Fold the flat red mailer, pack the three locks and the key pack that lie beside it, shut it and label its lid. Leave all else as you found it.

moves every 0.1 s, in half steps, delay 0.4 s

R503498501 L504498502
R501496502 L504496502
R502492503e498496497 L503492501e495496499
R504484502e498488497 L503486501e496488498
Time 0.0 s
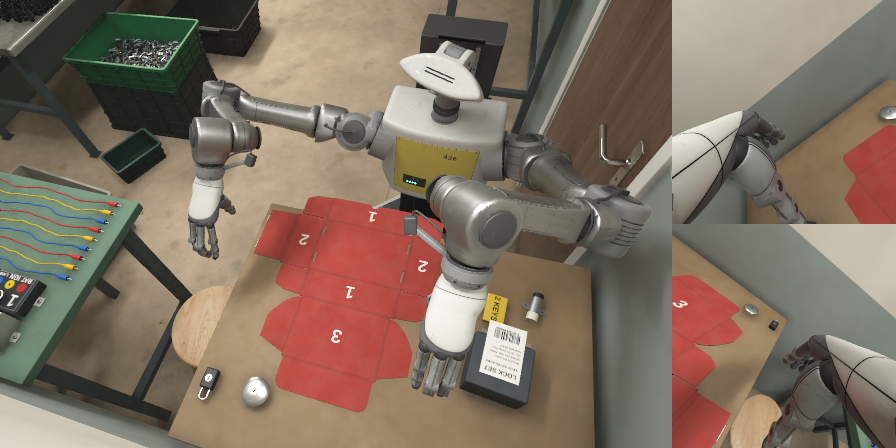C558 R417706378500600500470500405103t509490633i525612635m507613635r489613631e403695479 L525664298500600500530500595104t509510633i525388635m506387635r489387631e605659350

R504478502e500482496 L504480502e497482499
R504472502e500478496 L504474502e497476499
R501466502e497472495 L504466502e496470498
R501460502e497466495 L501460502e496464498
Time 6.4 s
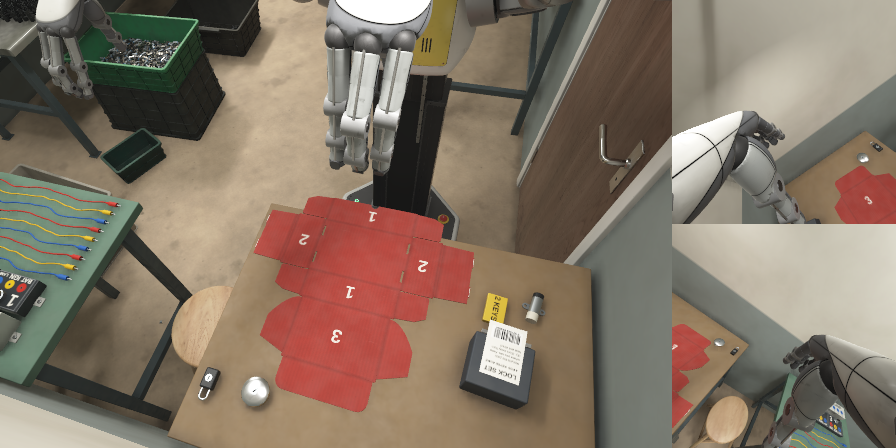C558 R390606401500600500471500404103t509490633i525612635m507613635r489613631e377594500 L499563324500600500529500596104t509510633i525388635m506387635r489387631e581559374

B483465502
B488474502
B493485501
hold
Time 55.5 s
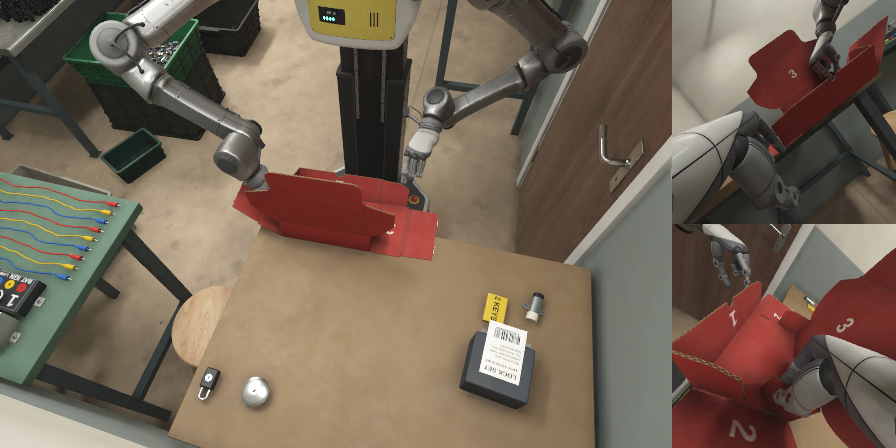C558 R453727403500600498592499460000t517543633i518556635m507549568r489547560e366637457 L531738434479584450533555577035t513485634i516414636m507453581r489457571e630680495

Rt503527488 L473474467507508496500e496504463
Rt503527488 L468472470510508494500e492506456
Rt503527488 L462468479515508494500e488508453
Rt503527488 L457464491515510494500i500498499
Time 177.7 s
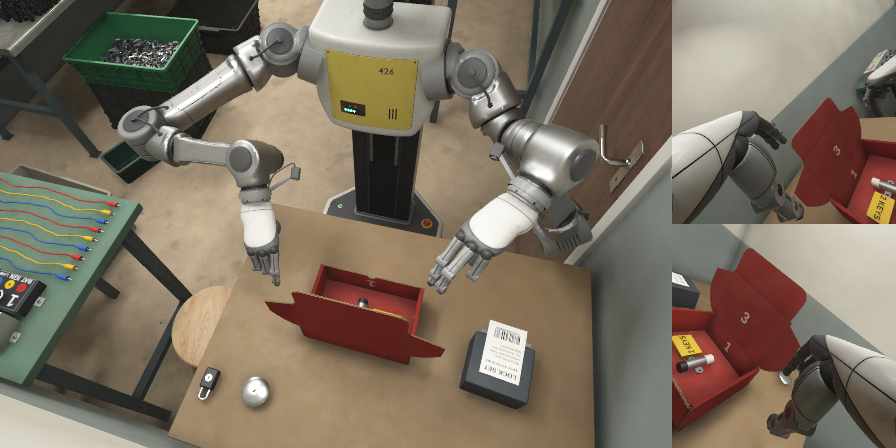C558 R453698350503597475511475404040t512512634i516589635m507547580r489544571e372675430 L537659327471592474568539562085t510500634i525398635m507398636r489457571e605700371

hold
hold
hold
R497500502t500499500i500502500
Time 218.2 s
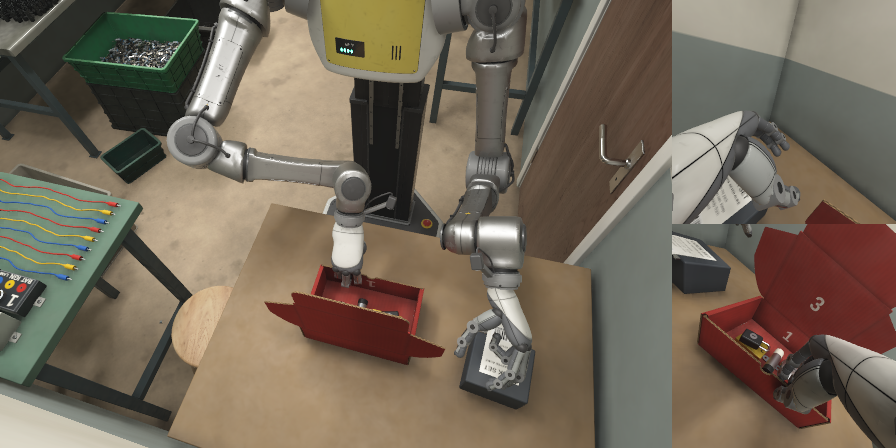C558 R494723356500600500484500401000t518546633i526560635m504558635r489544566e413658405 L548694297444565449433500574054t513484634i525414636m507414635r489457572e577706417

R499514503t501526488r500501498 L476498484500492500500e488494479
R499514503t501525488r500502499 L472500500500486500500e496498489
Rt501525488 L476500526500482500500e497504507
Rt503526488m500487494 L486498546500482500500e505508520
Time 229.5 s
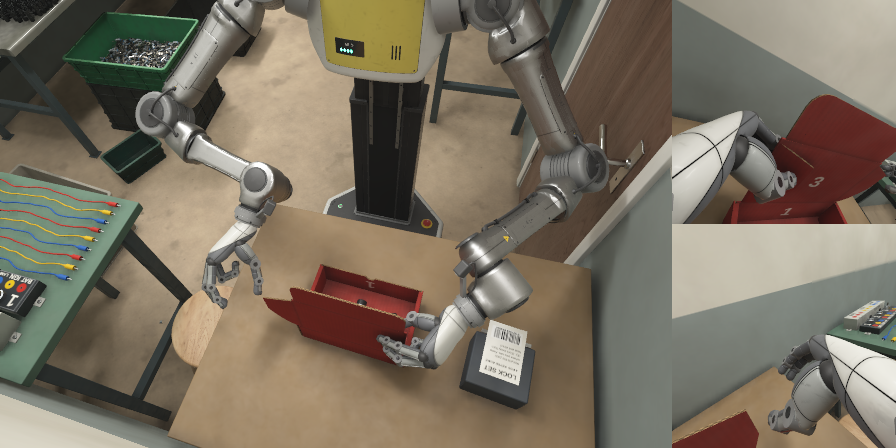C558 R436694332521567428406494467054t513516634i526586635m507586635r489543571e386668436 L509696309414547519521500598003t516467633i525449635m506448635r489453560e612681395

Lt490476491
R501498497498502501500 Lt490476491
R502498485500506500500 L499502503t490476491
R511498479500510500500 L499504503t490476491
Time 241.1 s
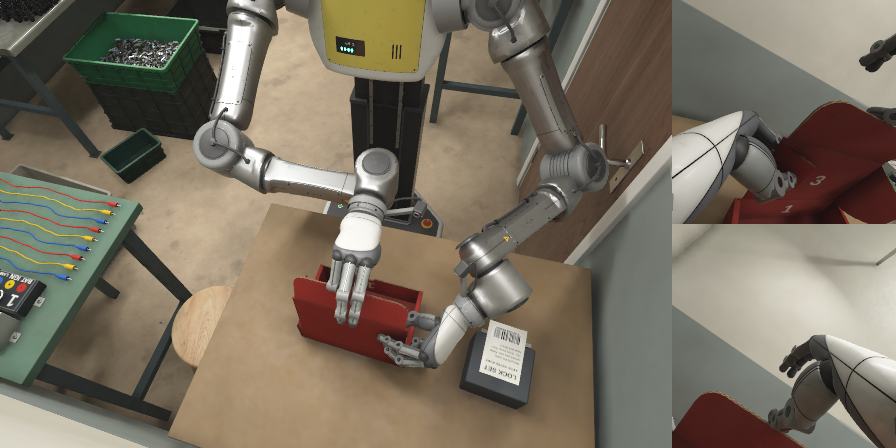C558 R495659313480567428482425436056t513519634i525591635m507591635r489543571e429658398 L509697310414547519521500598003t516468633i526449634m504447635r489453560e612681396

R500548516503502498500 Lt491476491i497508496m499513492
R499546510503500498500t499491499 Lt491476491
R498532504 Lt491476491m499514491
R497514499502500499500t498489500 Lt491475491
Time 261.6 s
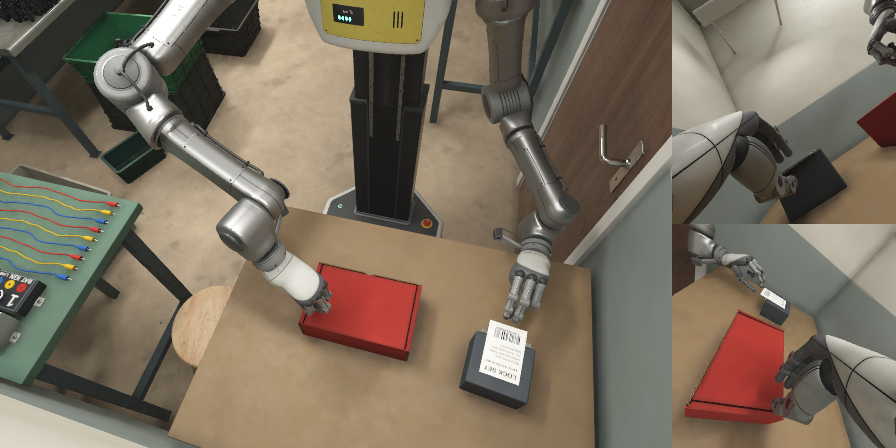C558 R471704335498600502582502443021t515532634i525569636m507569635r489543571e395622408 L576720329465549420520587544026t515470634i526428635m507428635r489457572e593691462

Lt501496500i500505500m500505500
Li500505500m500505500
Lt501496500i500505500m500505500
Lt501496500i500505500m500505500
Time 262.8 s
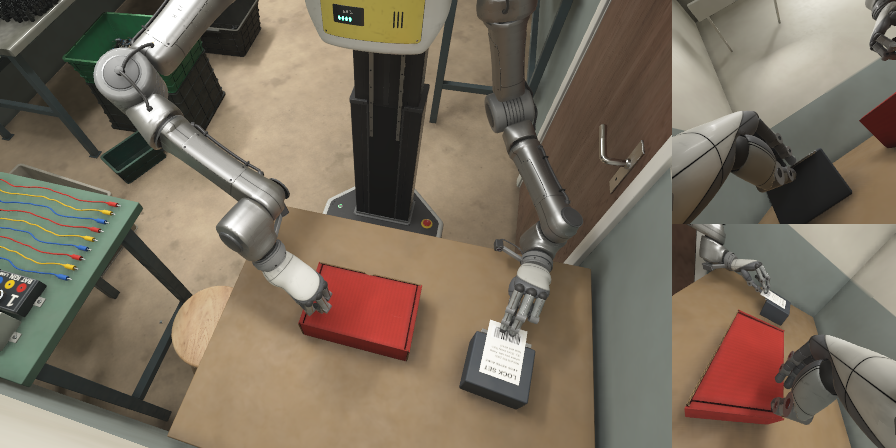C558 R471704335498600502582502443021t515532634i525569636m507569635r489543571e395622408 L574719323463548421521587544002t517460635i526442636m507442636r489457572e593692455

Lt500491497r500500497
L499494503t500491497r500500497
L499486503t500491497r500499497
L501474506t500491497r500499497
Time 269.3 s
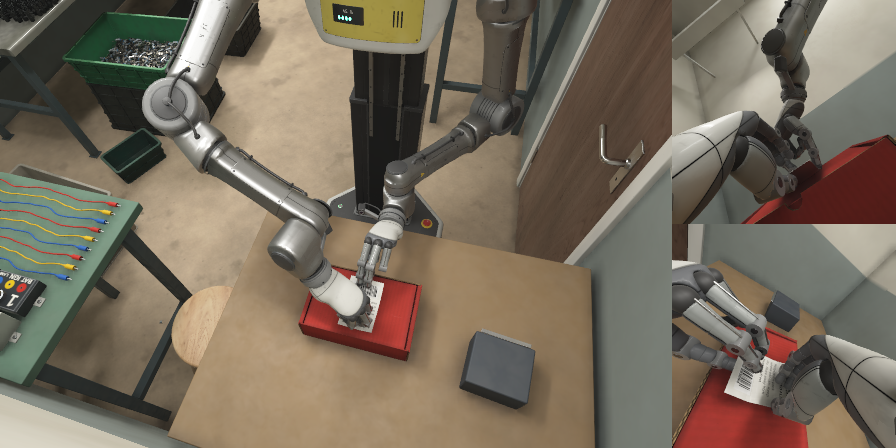C558 R491716331499600501582501443019t515531634i525567634m507567634r489543571e413634402 L500711347473545415514589543022t515471634i526432636m507433636r489455565e586694456

Ri501508502 L504498514t500497501
Rm501507503 L504498514
Ri501508503 L505498516t501497500
Ri501509503m501508504 L505498516t501497499
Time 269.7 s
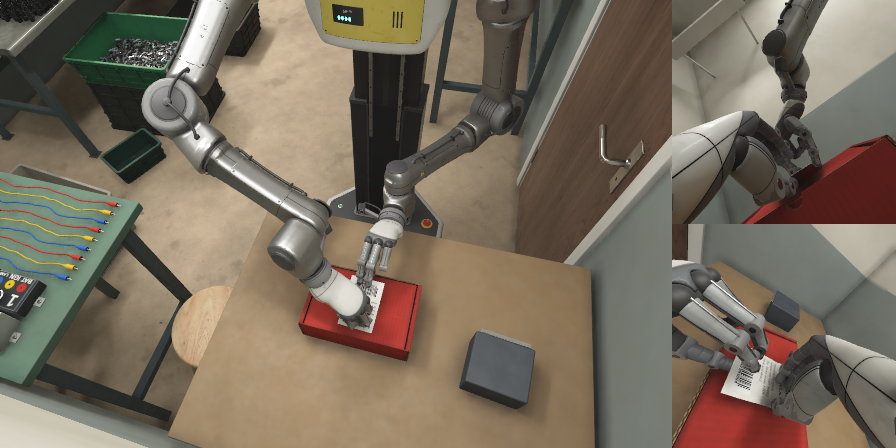C558 R492716331499600501582501443020t515531634i526567634m507567634r489543571e413634402 L500711348473545415514589543025t515473634i526433635m507432636r489456571e587694456

L503498517
Ri501510502m500508503 L504498519t501497499
R498520504502500503500i501510502m500509503 L505498520
Ri501510502 L505498516t500499500
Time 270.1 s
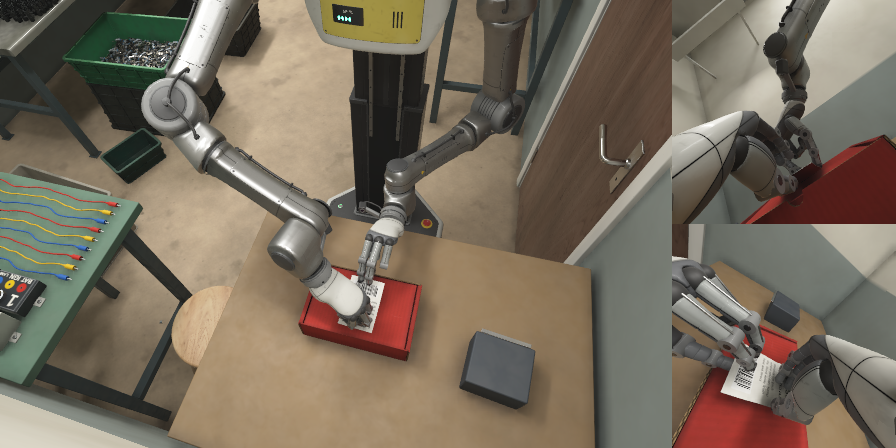C558 R492716332499600501582501443020t515531634i526568635m507568634r489543571e412634402 L501711349473545415514589543023t515471635i526433635m507432636r489457571e587693457

L503502510
Rm500508503 L504502511t500499500
Ri501510502m500508504 L506500515t500498500
L504498511
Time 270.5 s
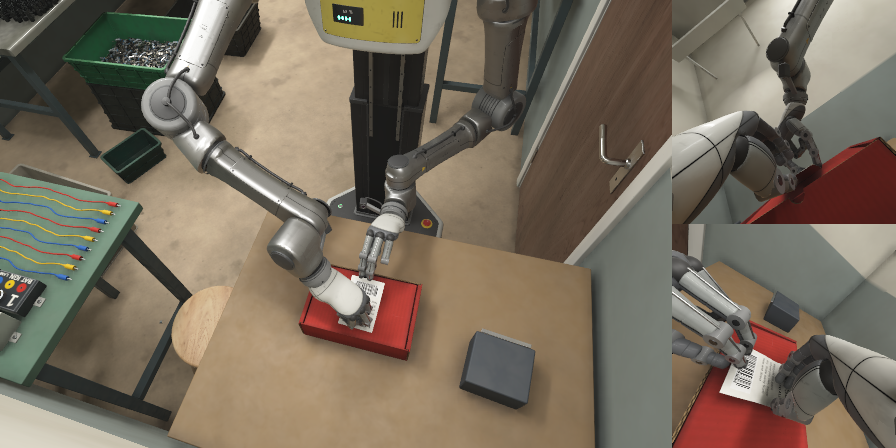C558 R491716332499600500582501443021t515531634i525569635m507569635r489543571e412634402 L502711352472545415514589543020t515468634i526433635m507432636r489457571e588693460

Ri502510502 Lt500499500
hold
L500500500
hold
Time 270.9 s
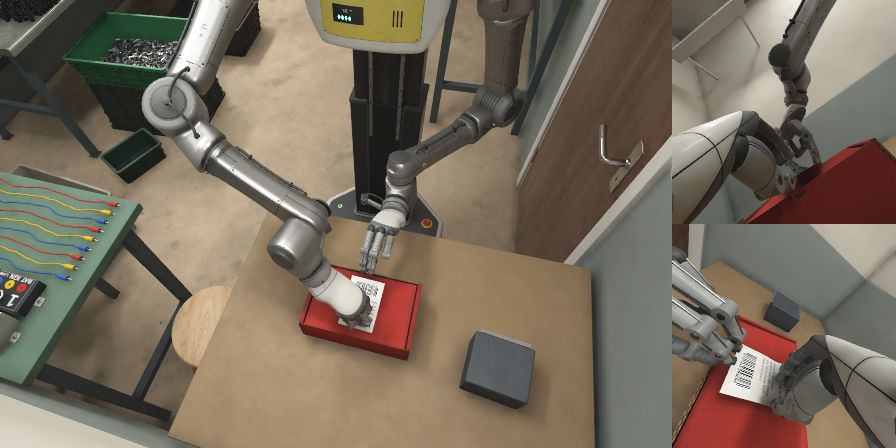C558 R491716332499600500582501443021t515531634i525569635m507569635r489543571e413634402 L502711356473546415514589543019t516467634i526433635m507432636r489457571e589693462

Rm501509504 L504500511
Ri502511503 L510498529
R499512505 L516492546
R500496507 L522482559e529484545
R506490517 L538472556504500500500e543478553
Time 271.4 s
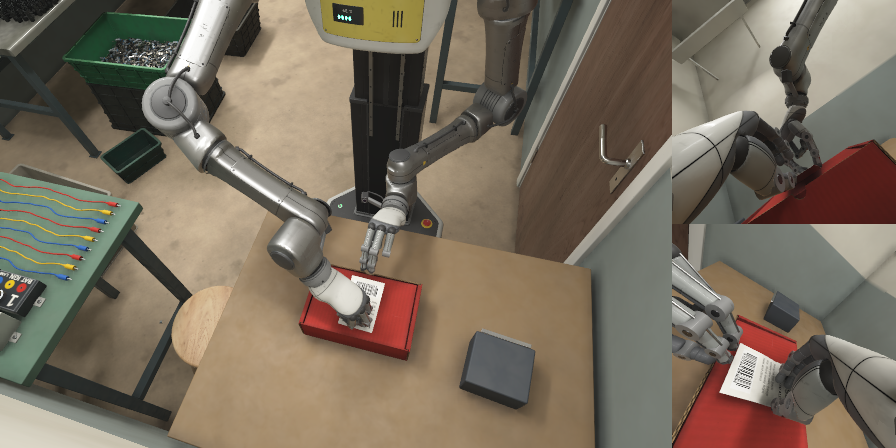C558 R491716332499600500582501443021t515531634i525569635m507569635r489543571e413634402 L502711356473545415514589543018t516466634i526433635m507432636r489457571e589693463

R513490537i501503500 L564462545510500497500e555468558
R513494546i499493498m500501500 L580454536511500496500e564462553
R510502540i498491498m499495498 L579452530511500496500e573458536
R506512526m499493497 L567458523510500497500
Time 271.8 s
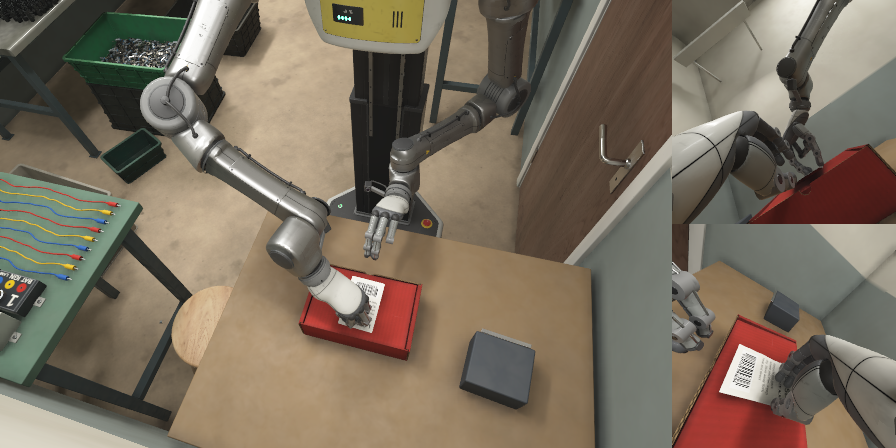C558 R491715332499600501582501443026t515531634i527576638m507573637r489543571e412634402 L505709365473546415514589543018t516466634i526433635m507432636r489457571e594690471

R502520511i499496499m499494497 L550470514508500498500
R499518503m500496498 L530482508
R498514504 L512492504502500499500
R494506506
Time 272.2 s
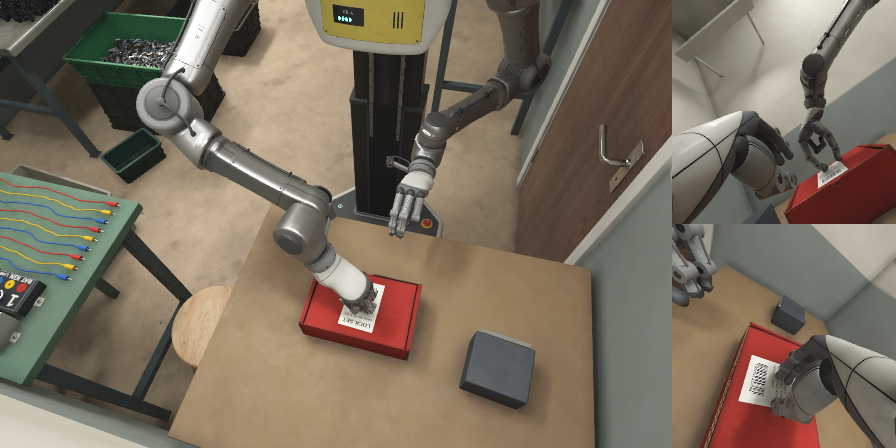C558 R493715340498600501582502443027t515531634i526573636m507576638r489543571e408636405 L521701374474554420517584551018t516466634i526433635m507432636r489457571e608682482

R495492508
R500484519i501500500m500500501
R509484534
R510496540
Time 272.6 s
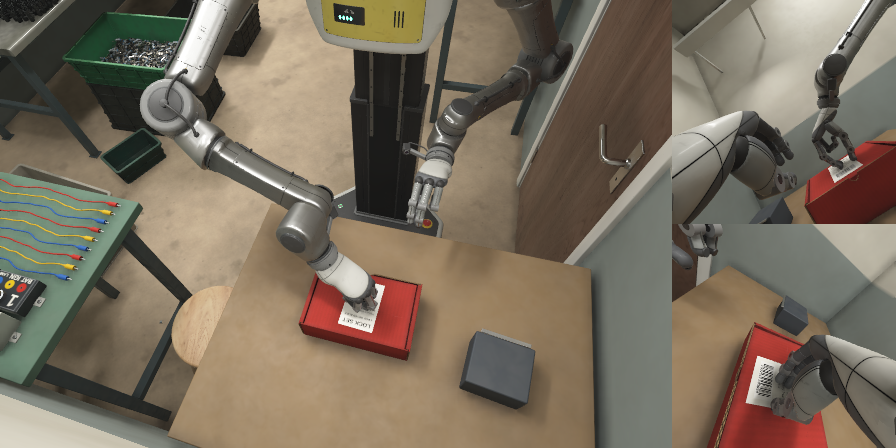C558 R494716341499600501582501443021t515531634i525569635m507569635r489543571e409638406 L529696376475558422518582555018t516466634i526433635m507432636r489457571e617677483

R508506533
R503514521
R501520509 L500500500
R499516503
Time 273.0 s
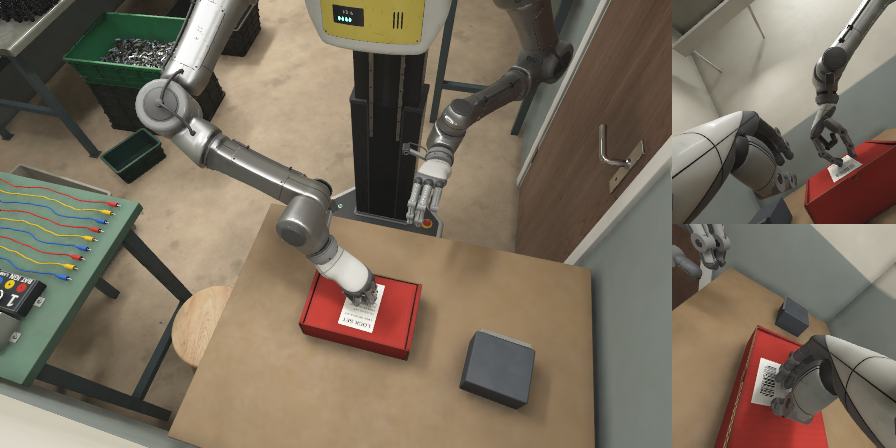C558 R495714344498600502582502443022t515531634i526569635m507570636r489543571e407638407 L528696376475558422518582555018t516466634i526433635m507432636r489457571e617677483

hold
Ri500502501m500503501
R497510502
Ri499502501m500504501
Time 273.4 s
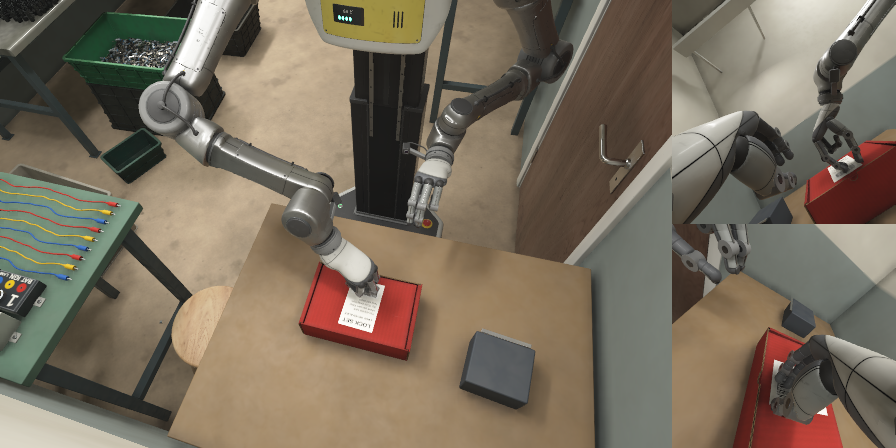C558 R496717349498600501582502443020t515532634i526569635m507568635r489543571e406641410 L529696376475558422518582555018t516466634i526433635m507432636r489457571e617677483

Ri499503501
hold
R495500503t500497500i500507501m501507502e500492496
R494482501t499494500i500512501m501511502e493480492
R486464508497506499500t498491500i500516500m501515501e476486507
R471452522492514495500t498489500i500511500e454504537
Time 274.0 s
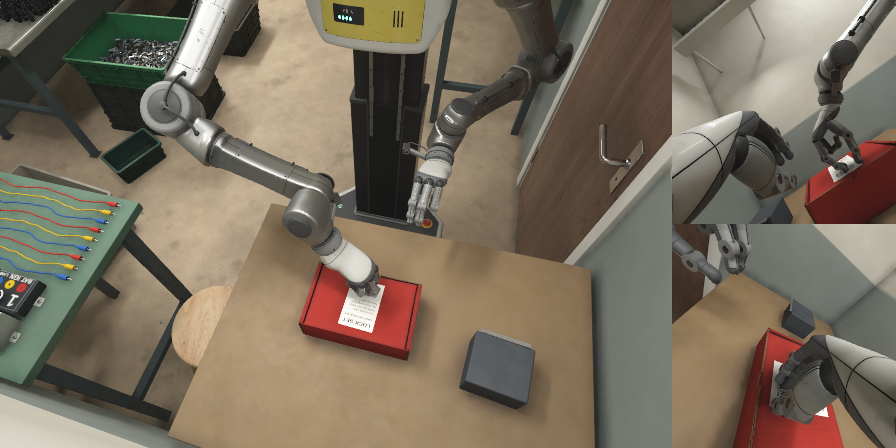C558 R496717349499600501582501443020t515532634i525568635m506569634r489543571e406642410 L529696376475557422518582555018t516466634i526433635m507432636r489457571e617677483

R455452534488522491500i501505499m499505499
R445458540487528489500i501500500
R440464543487530489500
R440468540486530488500m500499500
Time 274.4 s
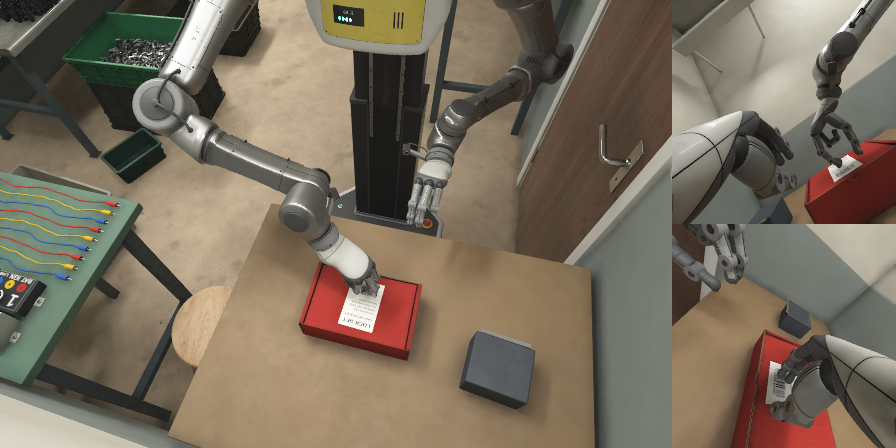C558 R494712350499600500580500440041t514525635i525582636m507582636r489543572e404639410 L529697376475558422518582555018t516466634i526433635m507432636r489457571e617677482

R442468539484530489500
R441468542485530490500
R441468542485530490500
R443468541484528489500
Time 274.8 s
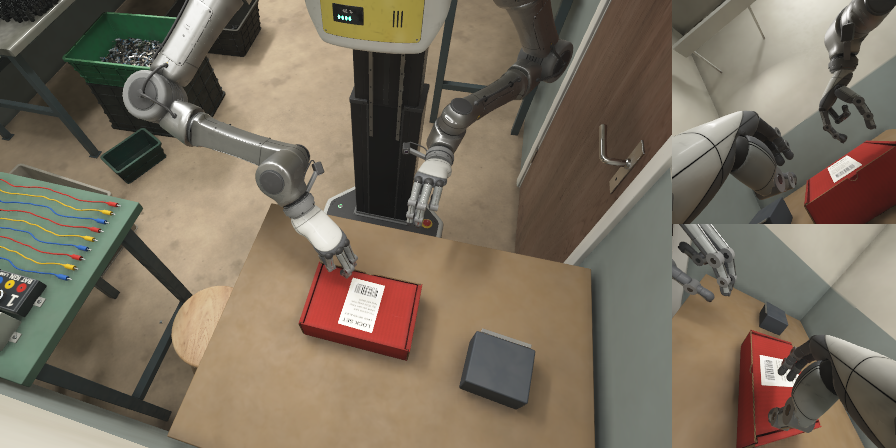C558 R482703357506599489566488426049t513518634i526584636m506584635r489543572e391647427 L528696376475558422518582555018t516466634i526433635m507432636r489457571e617677483

R448472538487526489500
R458476532489522493500e490516569
R475484520492516495500
R489494509
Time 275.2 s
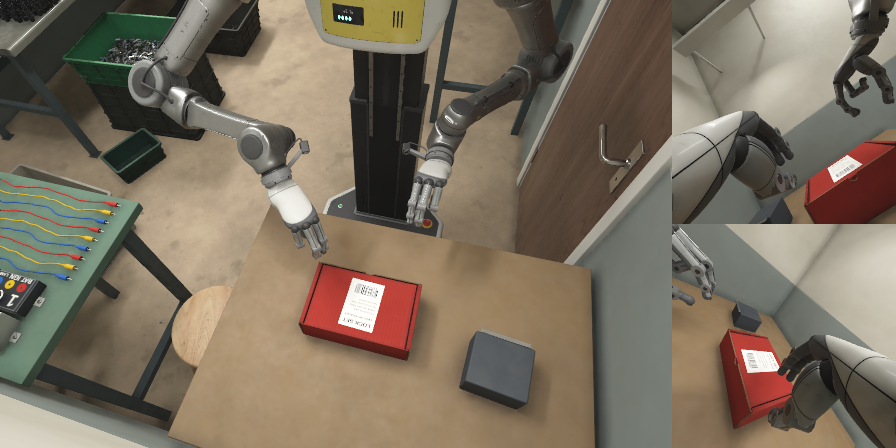C558 R470696365511596476546474415049t513518634i526584636m507583635r489543572e383655449 L528696376475558422518582555018t516466634i526433635m507432636r489457571e617677483

hold
hold
hold
hold
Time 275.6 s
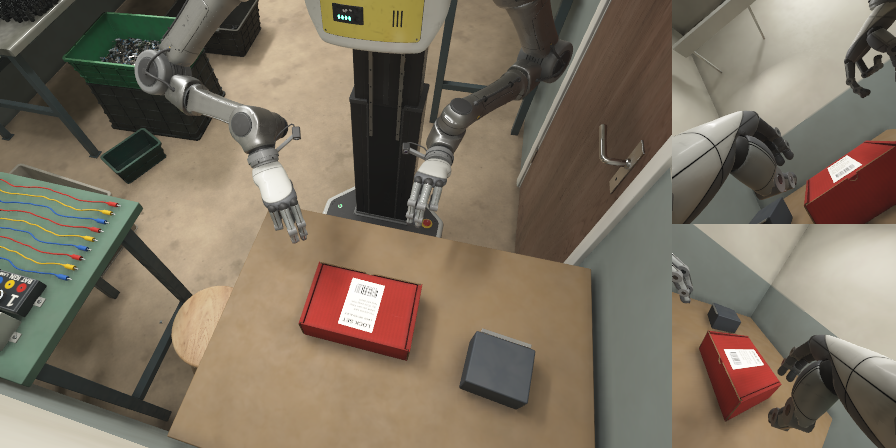C558 R462691370513594468532466412049t513518634i526584636m507583635r489543572e380659464 L528696376475558422518582555018t516466634i526433635m507432636r489457571e617677483

hold
hold
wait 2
R502498503
hold
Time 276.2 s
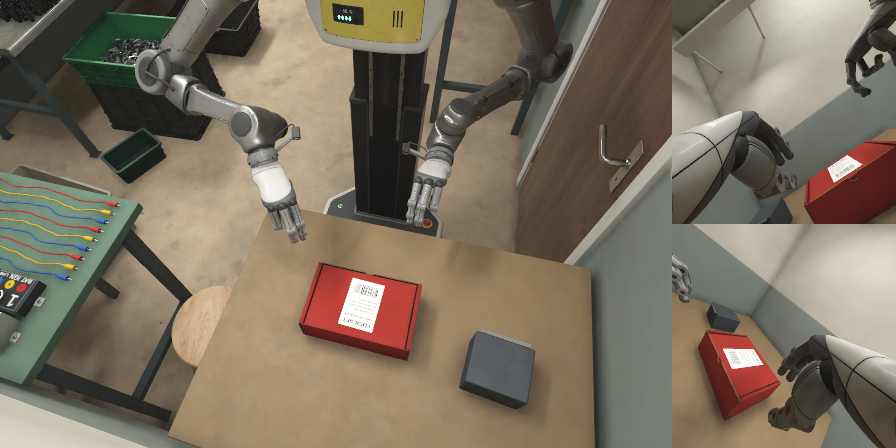C558 R462691370512594468532466412049t513518634i526584636m507583635r489543572e380660465 L528696376475558422518582555018t516466634i526433635m507432636r489457571e617677483

hold
hold
hold
hold
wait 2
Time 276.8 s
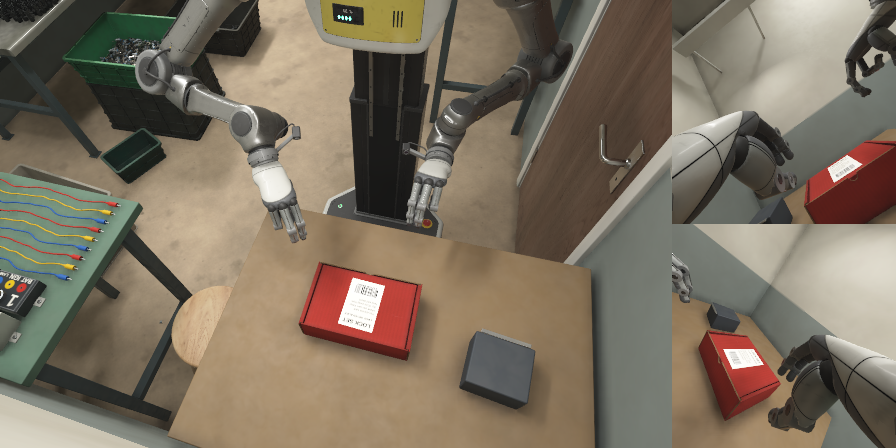C558 R462691371512594468532466412049t513518634i526584636m507583635r489543572e380660465 L528696376475558422518582555018t516466634i526433635m507432636r489457571e617677483

hold
hold
hold
hold
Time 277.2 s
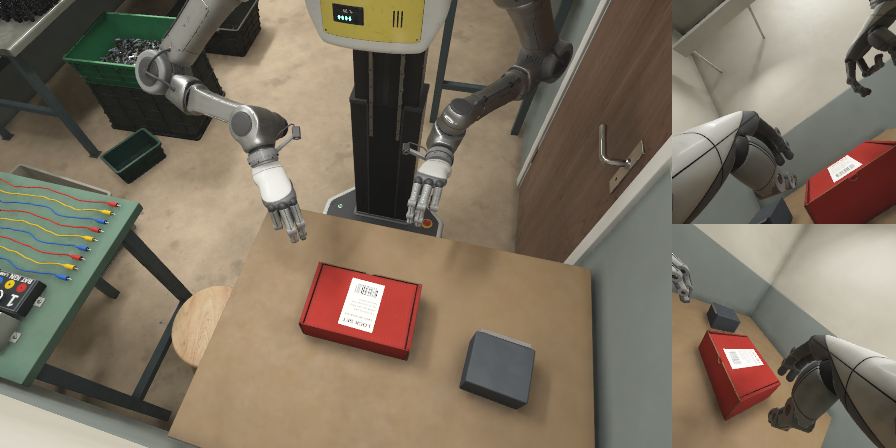C558 R462691371512594468532466412049t513518634i526584636m507583635r489543572e380660465 L528696376475558422518582555018t516466634i526433635m507432636r489457571e617677483

hold
hold
hold
hold
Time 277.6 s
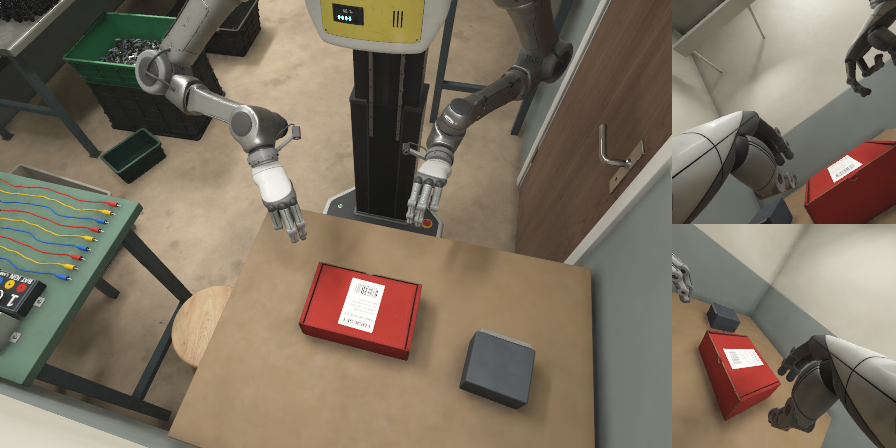C558 R462691371512594468532466412049t513518634i526584636m507583635r489543572e380660465 L528696376475558422518582555018t516466634i526433635m507432636r489457571e617677483

done
